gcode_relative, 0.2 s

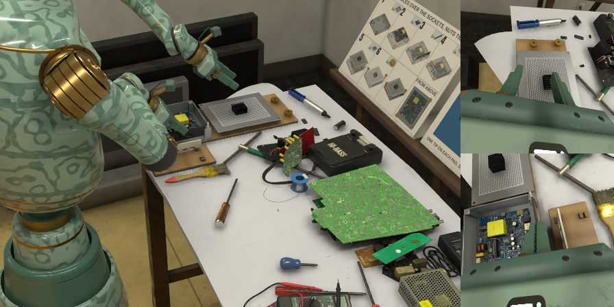R 412 112 56, 69 -4 -72, -5 -100 1, 2. L 616 226 103, 71 -23 -66, -31 -95 0, 51. Base. Camera -200 -1526 1159, 35 75 -56, 91 -42 0

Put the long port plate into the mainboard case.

T1 G91 G1 X0.0 Y-0.2 Z-6.3 A0.0 B0.0 C0.0 S0.0
